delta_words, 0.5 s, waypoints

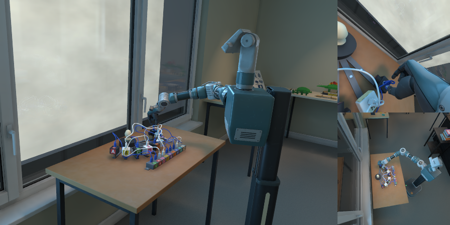R -61 604 1893, 14 98 16, -75 0 67, 12, tips 15 28 125, 15 66 126, 6 44 74, -10 40 66, -21 39 60. Base. Camera 714, 2 26 96, 100 -7 0

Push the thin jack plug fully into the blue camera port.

R left 1 down 1 near 1 close 12t500508500i501489500m500499499r500500500l500500500 B500500500
